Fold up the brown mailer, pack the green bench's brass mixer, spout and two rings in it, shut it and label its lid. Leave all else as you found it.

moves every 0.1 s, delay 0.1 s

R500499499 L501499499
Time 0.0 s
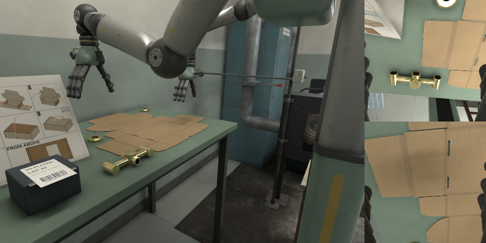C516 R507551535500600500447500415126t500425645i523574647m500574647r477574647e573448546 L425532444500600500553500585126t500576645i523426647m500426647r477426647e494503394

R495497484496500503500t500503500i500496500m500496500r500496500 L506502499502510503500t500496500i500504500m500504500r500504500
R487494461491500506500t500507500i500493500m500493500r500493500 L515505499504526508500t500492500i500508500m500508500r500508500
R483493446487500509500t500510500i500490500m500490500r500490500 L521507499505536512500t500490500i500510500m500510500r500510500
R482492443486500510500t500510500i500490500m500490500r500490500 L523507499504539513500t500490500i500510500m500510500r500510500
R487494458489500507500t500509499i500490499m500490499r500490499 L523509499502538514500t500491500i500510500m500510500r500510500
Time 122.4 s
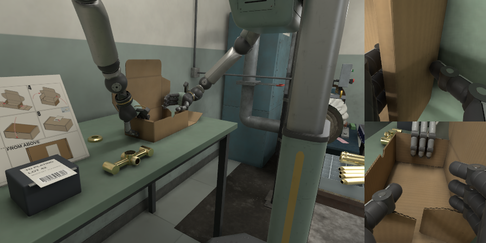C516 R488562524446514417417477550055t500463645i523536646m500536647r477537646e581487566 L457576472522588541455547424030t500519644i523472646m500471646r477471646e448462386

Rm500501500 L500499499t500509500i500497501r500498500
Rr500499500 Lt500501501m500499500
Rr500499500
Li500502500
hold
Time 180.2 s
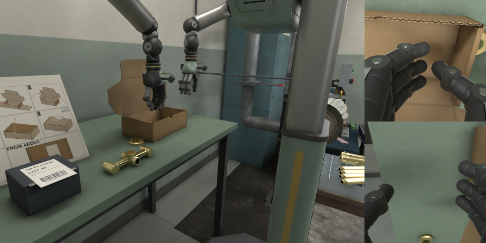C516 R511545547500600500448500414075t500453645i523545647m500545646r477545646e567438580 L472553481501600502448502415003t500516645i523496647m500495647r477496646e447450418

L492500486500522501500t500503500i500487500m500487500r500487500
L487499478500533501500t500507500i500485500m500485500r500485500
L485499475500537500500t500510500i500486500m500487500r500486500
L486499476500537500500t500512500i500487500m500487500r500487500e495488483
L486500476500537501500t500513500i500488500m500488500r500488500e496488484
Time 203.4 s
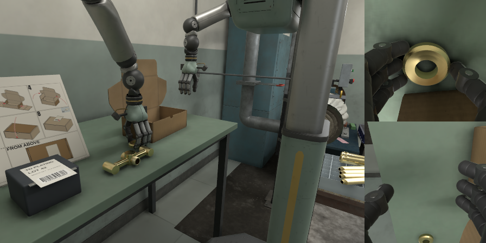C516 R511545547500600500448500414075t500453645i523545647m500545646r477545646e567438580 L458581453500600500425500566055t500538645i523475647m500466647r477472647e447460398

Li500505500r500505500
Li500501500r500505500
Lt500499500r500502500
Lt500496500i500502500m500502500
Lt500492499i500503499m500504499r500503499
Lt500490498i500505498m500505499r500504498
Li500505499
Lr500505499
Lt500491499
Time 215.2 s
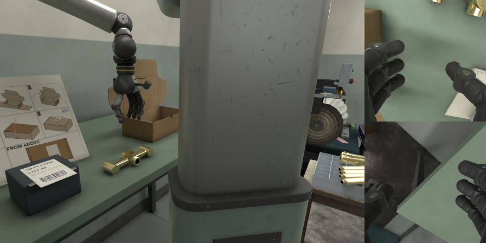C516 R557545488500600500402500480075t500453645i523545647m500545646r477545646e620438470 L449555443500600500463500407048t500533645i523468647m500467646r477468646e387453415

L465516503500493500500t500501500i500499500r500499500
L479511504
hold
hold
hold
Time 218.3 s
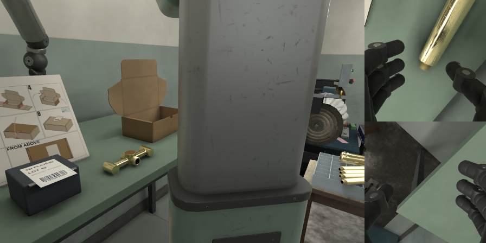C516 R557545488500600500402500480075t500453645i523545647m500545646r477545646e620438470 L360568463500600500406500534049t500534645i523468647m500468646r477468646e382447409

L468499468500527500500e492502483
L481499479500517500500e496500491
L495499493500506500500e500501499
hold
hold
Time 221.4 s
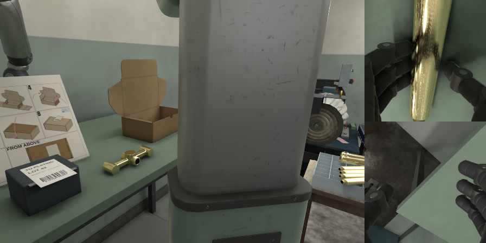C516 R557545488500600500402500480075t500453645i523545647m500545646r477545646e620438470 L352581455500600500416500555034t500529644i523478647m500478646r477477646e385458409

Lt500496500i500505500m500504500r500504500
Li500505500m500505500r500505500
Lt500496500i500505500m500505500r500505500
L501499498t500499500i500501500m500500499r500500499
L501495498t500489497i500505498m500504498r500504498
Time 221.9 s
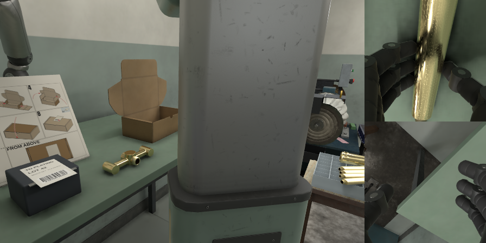C516 R557545488500600500402500480075t500453645i523545647m500545646r477545646e620438470 L352581455500600500416500555029t500528645i523482647m500482647r477481647e385457409

L501490499t500479493i500509496m500508497r500509497
L501484499t500473489i500513495m500513496r500513496
L501481499t500475490i500513495
L501486499t500475490i500514495m500514496r500514496
L502493499r500514495
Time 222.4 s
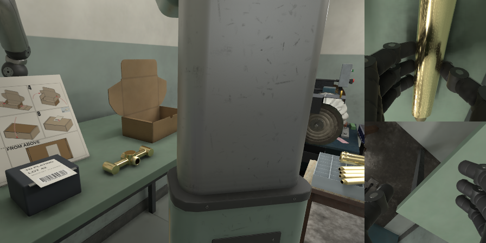C516 R557545488500600500402500480075t500453645i523545647m500545646r477545646e620438470 L352575455500600500416501555025t500525644i523483646m500482646r477481646e383453407

hold
hold
hold
L501498499
L508496508500495500500
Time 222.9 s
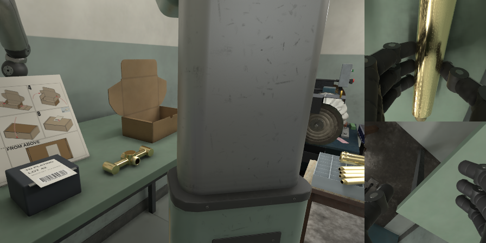C516 R557545488500600500402500480075t500453645i523545647m500545646r477545646e620438470 L352575455501600499416501555025t500525644i523483646m500482646r477481646e383453407

L519493524500486500500
L528490536500480500500
L532490540500478500500
L532491535500477501500
L533491527500473501500
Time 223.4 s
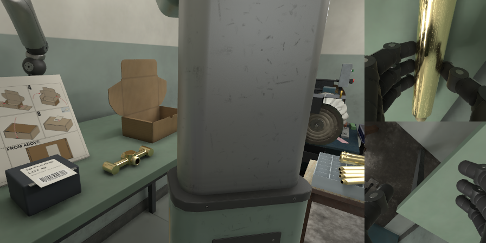C516 R557545488500600500402500480075t500453645i523545647m500545646r477545646e620438470 L365572473501600500403501523025t500525644i523483646m500482646r477481646e389455417

L536492515500469500500
L540494504500465500500e500500500
L540495493500464500500e494499493
L542495486500464500500
L541496477500466500500
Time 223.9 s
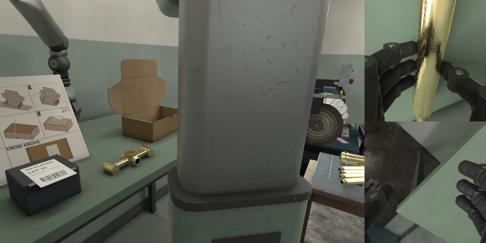C516 R557545488500600500402500480075t500453645i523545647m500545646r477545646e620438470 L388569474501600500411501454025t500525644i523483646m500482646r477481646e387455414

L540496472500469500500
L539495469500470500500
L539495468500471500500
L539496468500472500500
L539496468500473499500
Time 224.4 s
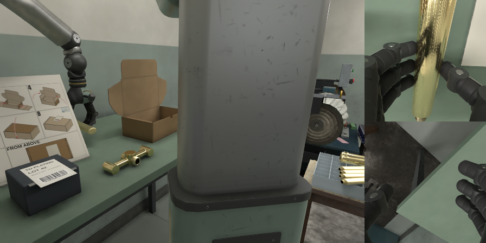C516 R557545488500600500402500480075t500453645i523545647m500545646r477545646e620438470 L410568458500600501448501414025t500525644i523483646m500482646r477481646e382457402

L539495468499475499500
L539494469499477500500e500502499
L539491473500483500500
L541487479500491500500
L542483485499501500500
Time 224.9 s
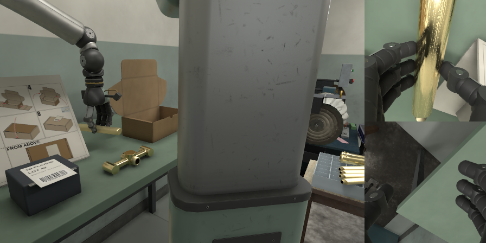C516 R557545488500600500402500480075t500453645i523545647m500545646r477545646e620438470 L430564446500600501476501403025t500525644i523483646m500482646r477481646e382458401

L543480491500510500500
L543477495500515500500e515501530
L543477497500518500500e519492539
L539480504500521500500e523482545
L533483513499526500500e526476546
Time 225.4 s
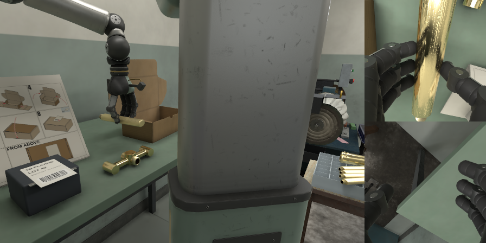C516 R557545488500600500402500480075t500453645i523545647m500545646r477545646e620438470 L453553445500600501450502414025t500525644i523483646m500482646r477481646e390456418

L526488526499531500500e527480540
L520493537500535500500e526487532
L518495543500538499500e525491527
L516496544500539499500e526492525
L515497546500539499500e529493525
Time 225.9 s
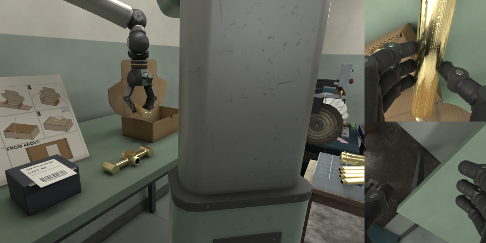C516 R557545488500600500402500480075t500453645i523545647m500545646r477545646e620438470 L464550466501600500407501464025t500525644i523483646m500482646r477481646e403448437

L515498546500537500500e532493525
L514499547501536500500e534493524
L513502546501535499500e535496522
L512504546501533499500e538496521
L511505546501532500500
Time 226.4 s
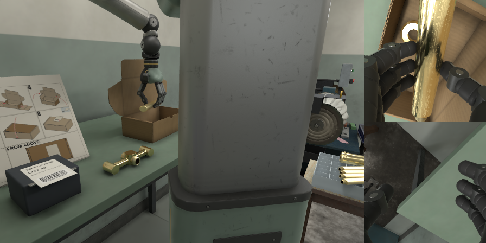C516 R557545488500600500402500480075t500453645i523545647m500545646r477545646e620438470 L470551492501600499405501530025t500525644i523483646m500482646r477481646e421445449

L508502535501525500500
L504500515
L500498502501502500500
hold
L498498498
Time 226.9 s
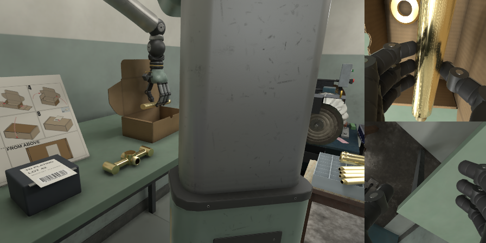C516 R557545488500600500402500480075t500453645i523545647m500545646r477545646e620438470 L472552502501600499414501550025t500525644i523483646m500482646r477481646e430444453

hold
hold
L498500499
hold
hold
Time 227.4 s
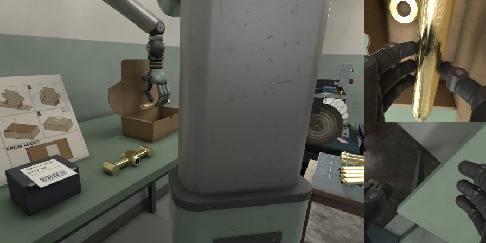C516 R557545488500600500402500480075t500453645i523545647m500545646r477545646e620438470 L472553502501600499413501550025t500525644i523483646m500482646r477481646e429445453

hold
hold
L496513501
L493528502
L494537500
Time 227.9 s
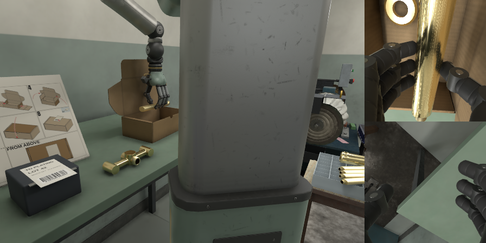C516 R557545488500600500402500480075t500453645i523545647m500545646r477545646e620438470 L470559502501600499413501550025t500525644i523483646m500482646r477481646e431449453

L498537500
L500537499
L500534499
L500526498
L500517498
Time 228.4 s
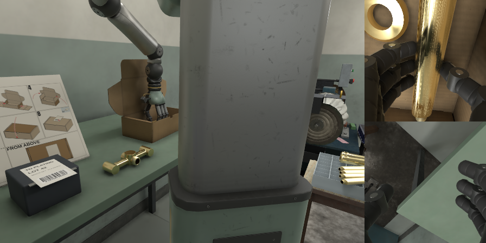C516 R557545488500600500402500480075t500453645i523545647m500545646r477545646e620438470 L470579503501600499413501550025t500525644i523483646m500482646r477481646e438462452

L499507499
hold
Lm500514495
hold
R502499498t500501500i500498500m500498500r500498500 L499502498t500481494i500511497m500511496r500510497
R518499490500504500500t500501500i500499500m500499500r500499500 L499501498t500494498i500504499m500504499r500504499
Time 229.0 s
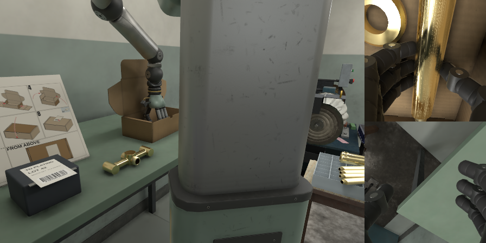C516 R557545488500600500402500480075t500453645i523545647m500545646r477545646e620438469 L470580503500600500413501550025t500525644i523483646m500482646r477481646e439463452

R535500482500507500500t500506500i500497500m500496500r500497500 L499500498t500501500i500499500m500499500r500499500
R543501477500508500500t500501500i500499500m500498500r500498500 L499499498
R544501477500508500500t500502500i500499500 L499498499t500501500i500499500m500499500r500499500
R544500477500509500500i500499500
R542500478500509499500 L498495499t500503500i500497500m500497500r500497500
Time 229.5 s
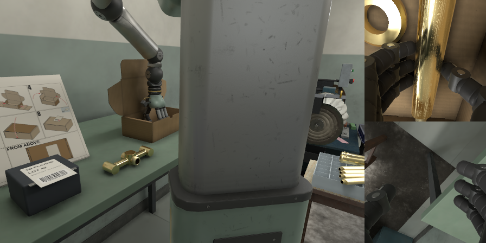C516 R578545479499600500400499493069t500455645i523544647m500542646r477543646e641439453 L470580503500600500413500550029t500527644i523481647m500480647r477479646e439462452

R542500478500508499500 L498484499t500506500i500493500m500493500r500493500
R542500477500508500500 L498471499t500508500i500491499m500492500r500493500
R540500476500508500500 L499459498t500508501i500493500e486472504
R540501473500508499500 L500451496i500496500
R538501472500508499500 L500452491t500505501
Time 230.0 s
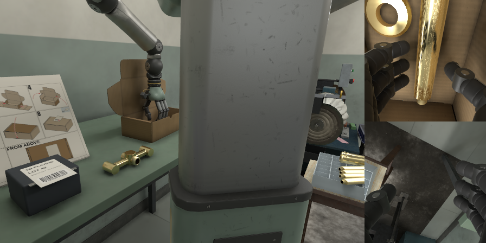C516 R601546468499600500400499509069t500456645i523543647m500542646r477543646e657439429 L470566503500600500413500550044t500534645i523472647m500472647r477472647e431451453

R536500470500508500500 L498458483499498500500t500499500
R534500468500508500500 L494473468499495500500t500496500
R532500466500508500500e508500448 L490486455500493500500t500495500
R529500464500508499500e505502447 L488492448500493500500t500495500e467495484
R528500462500508499500e501502446 L488494447500492500500
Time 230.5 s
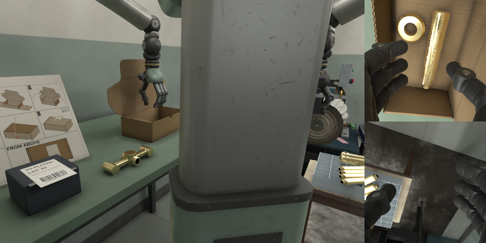C516 R622547452499600500403499524069t500456645i523543647m500542646r477543646e664439399 L468550487500600500410500543044t500533645i523472647m500472647r477472647e415443446

R528500460500507500500 L487495447500492500500
R527500459500507500500 L485495448499492500500
R526500459500507500500e489495450 L478495453499491500500
R526500459500507499500e487494450 L470496456499490500500
R525499459500507499500e484493453 L464496460500490500500
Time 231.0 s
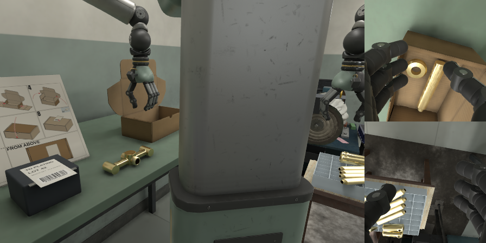C516 R638547431499600500407499537069t500456645i523543647m500542646r477543646e660437368 L460547460500600500404500528042t500531645i523472647m500471647r477472647e397443432

R525500458500508500500e482492456 L460495462500490500500
R526501459500508500500e481493461 L459496463499490500500
R525500463500507500500e482493468 L463496466499491500500
R515499476 L478497480500494500500
L492499493
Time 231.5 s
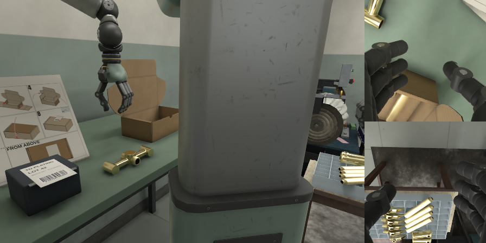C516 R652548410499600500413499550069t500456645i523543647m500542646r477543646e651433349 L440545439501600500400501510041t500531645i523472647m500471647r477472647e382441409

hold
hold
hold
L500500499
B500499502
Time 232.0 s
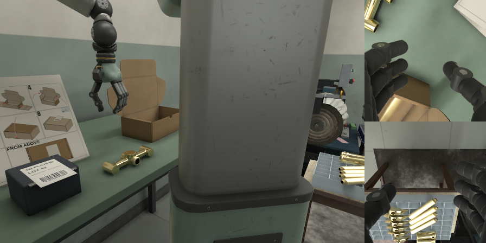C516 R653548410499600500413500549069t500456645i523543647m500542646r477543646e652433349 L440545439500600500400500509041t500531645i523472647m500471647r477472647e382441409

B500498506
B500496512
B500494518
B499491524
B499489531
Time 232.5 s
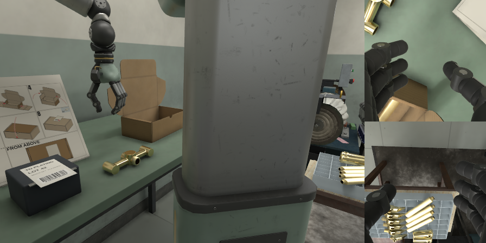C516 R652547416500600500411500546069t500456645i523543647m500542646r477543646e655433356 L439545436500600500400500505041t500531645i523472647m500471647r477472647e382441402

B499487537
B500485542
R500500499 B500483548
B500482552
B499481557
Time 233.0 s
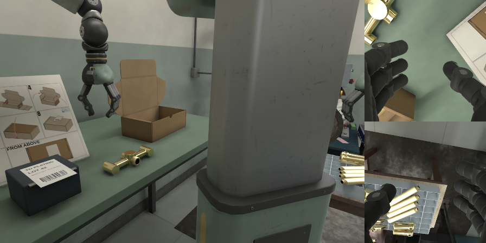C516 R651548437500600500405500531069t500456645i523543647m500542646r477543646e663433380 L437545423500600500401500489041t500531645i523472647m500471647r477472647e387441379

B499478563
B500477566
B500476570
B500474574
B500473576
